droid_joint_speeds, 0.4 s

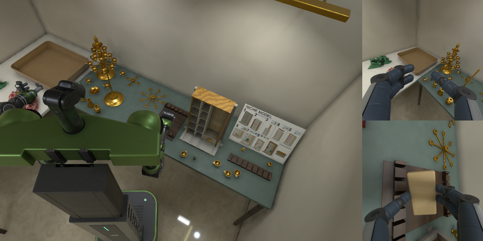R joints 14 -1 103 15 -103 2, 540 -274 896, 66 6 -75, 72 -33 61, 47, tips 0 -32 145, 12 32 147, -12 32 147. L joints 49 11 141 70 -97 76, 500 436 1297, 91 25 -35, 26 -97 0, 34, tips 0 26 145, 12 -25 147, -12 -25 146. Torso joints 709. Base. Camera -377 -296 2276, 56 -7 -83, -3 -100 6

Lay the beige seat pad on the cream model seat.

[0.31, -0.20, 0.19, 0.34, 0.15, 0.80, 0.74, 0.000, 0.000, 0.000, 0.000, 0.000, 0.000, 0.000, 0.000, 0.000, 0.00, 0.00, 0.00, 0.00, 0.00, 0.00, 0.73, 0.000, 0.000, 0.000, 0.000, 0.000, 0.000, 0.000, 0.000, 0.000, 0.000, 0.000, 0.000, 0.000]
